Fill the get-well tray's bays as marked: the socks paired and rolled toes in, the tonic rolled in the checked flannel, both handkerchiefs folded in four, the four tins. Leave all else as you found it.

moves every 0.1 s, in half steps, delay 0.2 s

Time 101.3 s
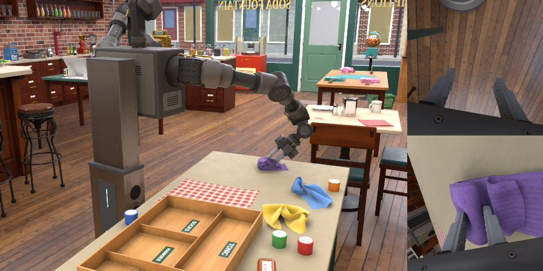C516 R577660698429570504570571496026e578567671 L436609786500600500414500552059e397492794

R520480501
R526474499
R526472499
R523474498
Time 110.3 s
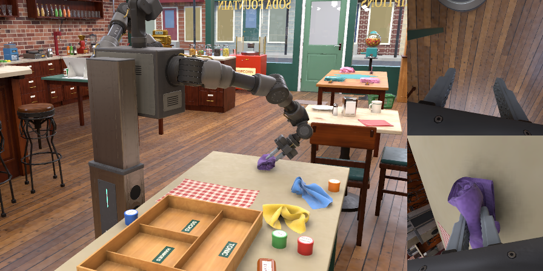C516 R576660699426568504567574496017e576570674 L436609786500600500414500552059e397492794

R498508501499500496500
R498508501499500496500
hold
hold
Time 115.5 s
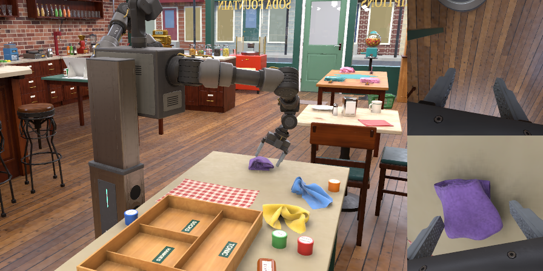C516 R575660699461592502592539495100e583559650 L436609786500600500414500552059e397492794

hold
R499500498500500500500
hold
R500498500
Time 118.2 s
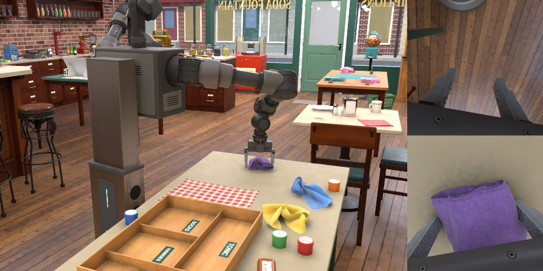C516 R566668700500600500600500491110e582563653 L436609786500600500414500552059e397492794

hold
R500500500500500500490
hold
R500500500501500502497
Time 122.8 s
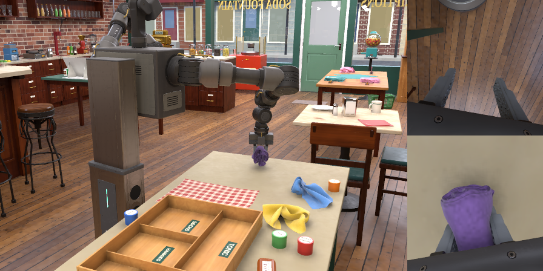C516 R567657700499600500600501491036e583556650 L436609786500600500414500552059e397492794

R496438501500502500500
R491438501500506500500
R480444499500514500500
R470452502498524501500e500460510
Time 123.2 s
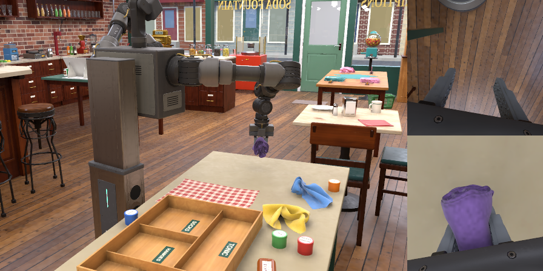C516 R566646700499600500599501489033e583550648 L436609786500600500414500552059e397492794

R462460502498530501500e496460522
R458466502499532498500e497466524
R457476501499530498500
R458480502500530500500
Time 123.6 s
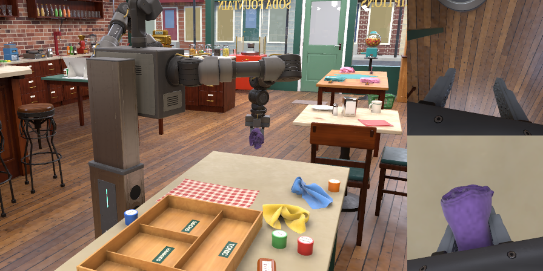C516 R560636700500600500596501472033e583543650 L436609786500600500414500552059e396492794

R460486501498532501500e497482527
R460488501498532501500e496472529
R467490501498526501500e493478529
R474494501500516500500
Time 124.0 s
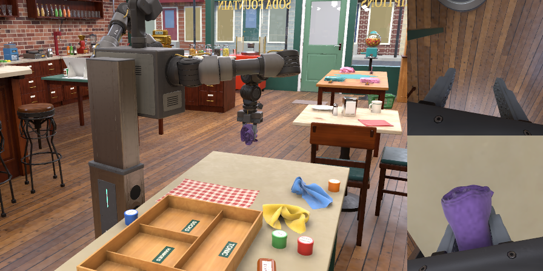C516 R552633701500600500589500454033e583541654 L436609786500600500414500552059e397492794

R487498499500508500500
R497500499
hold
hold
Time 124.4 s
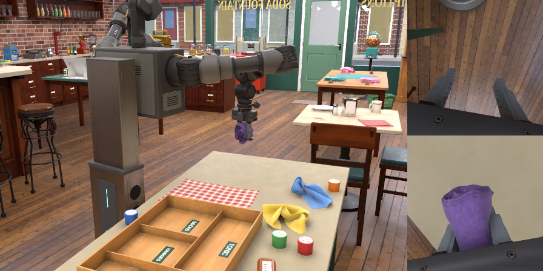C516 R547631701500600500582500443033e582538658 L436609786500600500414500552059e397492794

hold
hold
hold
R498498501
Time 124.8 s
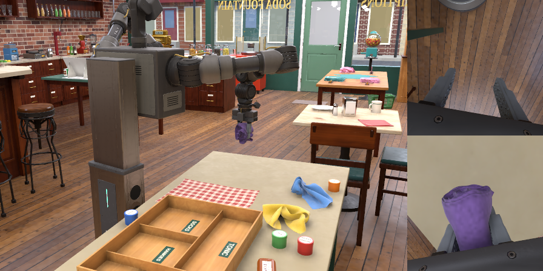C516 R547632701500600500582500443033e582538658 L436609786500600500414500552059e397492794

hold
hold
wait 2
B500500498
B500500495
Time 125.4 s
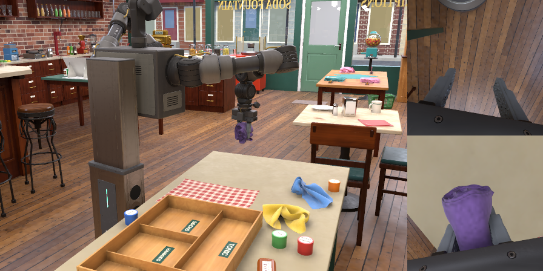C516 R547631701500600500582500443033e582538659 L436609786500600500414500552059e397492794

B500500491
B500500489
B500500487
B500500486
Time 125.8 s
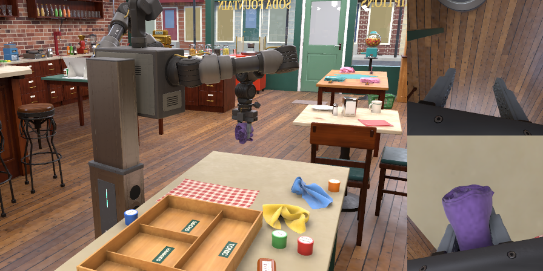C516 R547631699500600500581500441033e582538655 L438609786500600500415500553059e399492795

B500500484
B500500483
B500500483
B500500484
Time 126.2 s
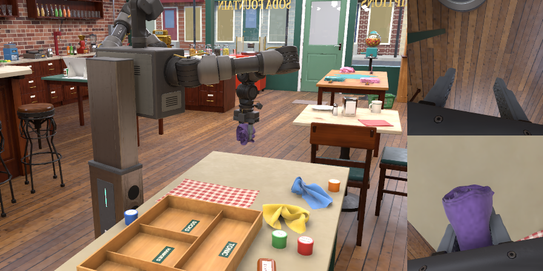C516 R549631695500600500579500438033e581538650 L443609785500600500417500556059e403492795

B500500483
B500500484
B500500486
B500500488
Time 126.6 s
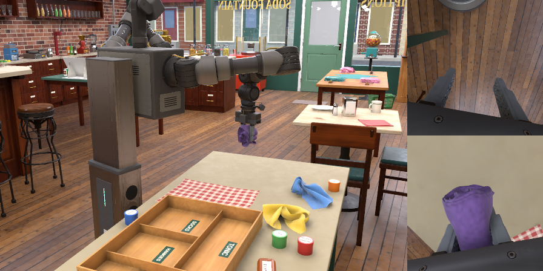C516 R550631687500600500575500434033e580538640 L449609784500600500421500561059e411492796

B500500489
B500500491
B500500494
hold
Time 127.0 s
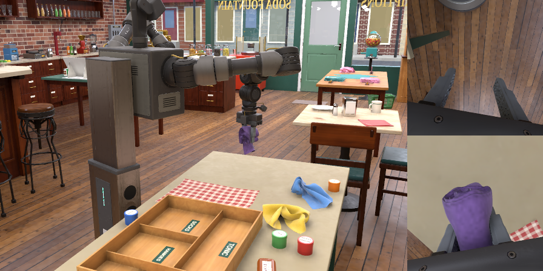C516 R550631683500600500573500432033e579538636 L453609783500600500423500563059e415492797

B500500499
B500500498
B500500495
B500500492
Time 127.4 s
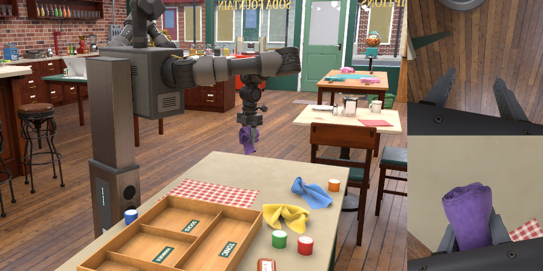C516 R551631682500600500572500431033e579538635 L454609783500600500423500564059e416492797

B500500490
B500500488
B500500486
B500500484
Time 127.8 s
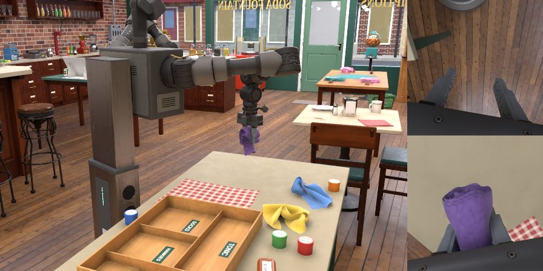C516 R551631679500600500571500429033e578538630 L457609782500600500425500566059e420492797

B500500484
B500500483
B500500483
B500500483
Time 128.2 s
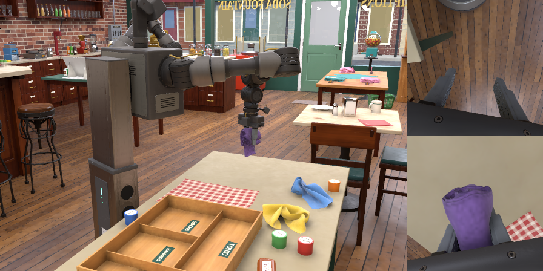C516 R551631673500600500567500426033e576538623 L462609780500600500428500569059e426492797

B500500484
B500500484
B500500486
B500500488
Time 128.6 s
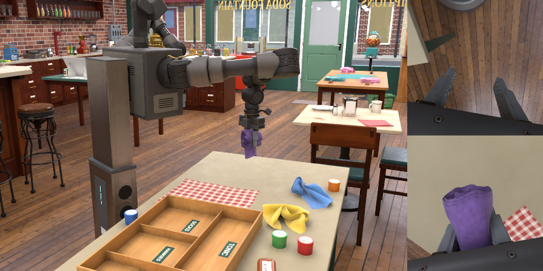C516 R552631668500600500564500423033e574538617 L467609779500600500431500573059e431492797

B500500490
B500500492
B500500494
hold
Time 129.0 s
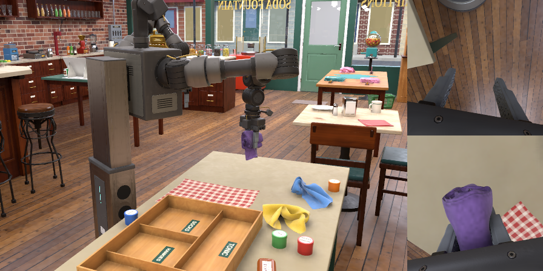C516 R551631663500600500561500421033e572538612 L472609777500600500434500575059e436492797

B500500497
B500500491
B500500482
B500500472
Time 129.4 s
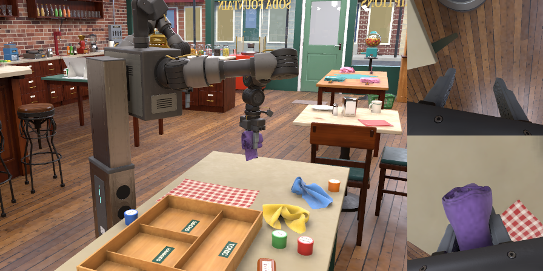C516 R551631661500600500560500420033e571538609 L473609776500600500435500576059e439492797

R501500496 L502500497 B500500463
B500500455
B500500447
L501498498 B500500440
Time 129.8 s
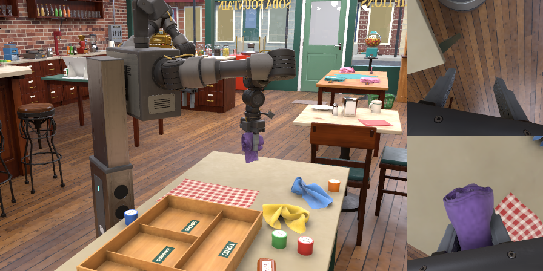C516 R550631652500600500554500416033e566538599 L481609773500600500441500581059e448492795

R499500497 B500500434
B500500427
R499500497500502500500 B500500423
B500500419
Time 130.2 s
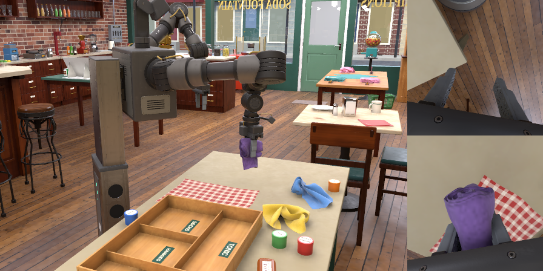C516 R546631630500600500538500407033e552538575 L499609761500600500456500590059e470492789

B500500420
B500500418
B500500417
B500500417
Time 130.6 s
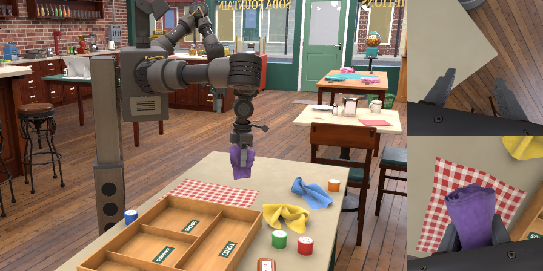C516 R534631602500600500515500401033e527538548 L519609741500600500478500598059e497492775

B500500420
B500500424
B500500429
B500500437
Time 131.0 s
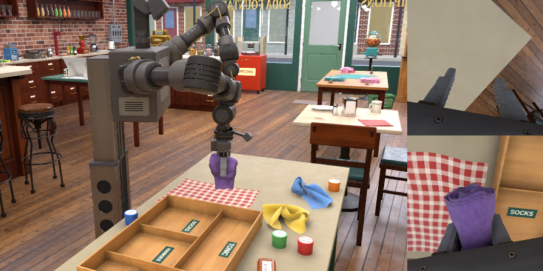C516 R515631578500600500490500400033e495538527 L534609717500600500502500600059e521492755

B500500442
B500500448
B500500458
R501500502 B500500466
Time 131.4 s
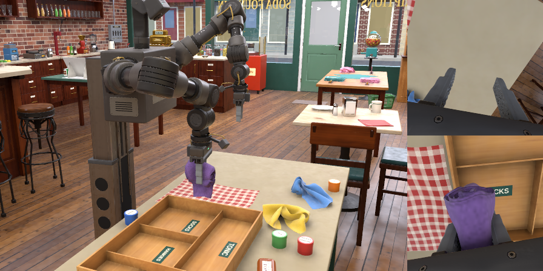C516 R494631561500600500469500405033e461538515 L542609692500600500524500597059e539492731

L499500503 B500500476
R503498503 B500500485
R503498503500498500500 L500500504
L502500504
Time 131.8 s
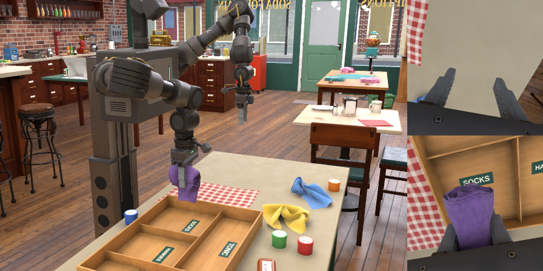C516 R484631555500600500460500408033e449538512 L543609681500600500533500595059e543492721

hold
hold
hold
hold
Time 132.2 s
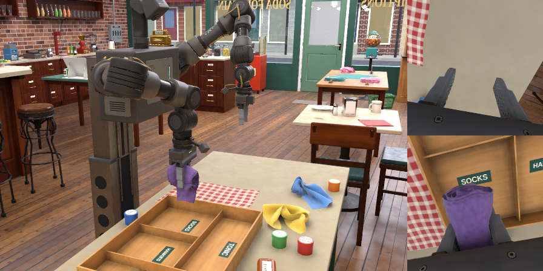C516 R484631556500600500461500408033e449538512 L544609681500600500533500594059e543492722

hold
hold
E498500
E481502
E454506
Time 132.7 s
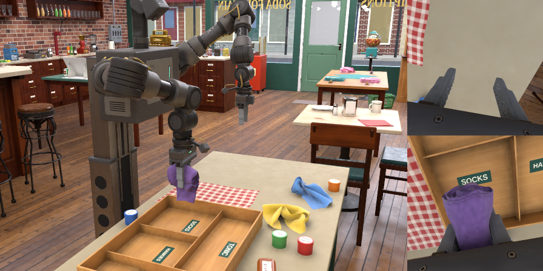C516 R484631556500600500461500408033e449538512 L544609681500600500533500594059e543492722

E430510
E424511
E442509
hold
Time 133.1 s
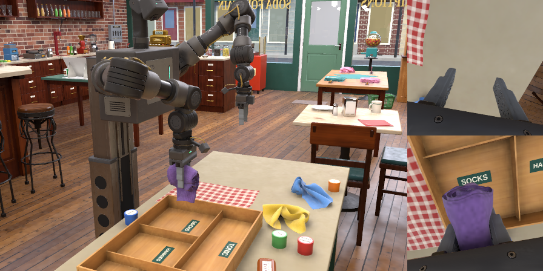C516 R484631556500600500461500408033e449538512 L544609681500600500533500594059e543492722

hold
hold
hold
hold
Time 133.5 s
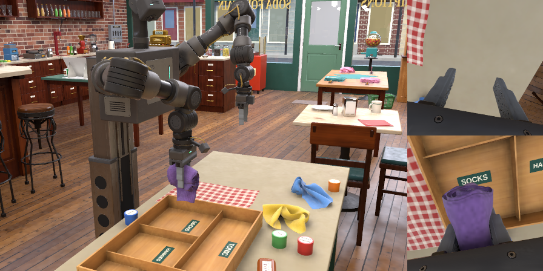C516 R484631556500600500461500408033e449538512 L544609681500600500533500594059e543492722

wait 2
R498512504
R497524506
R495538507
R495548507
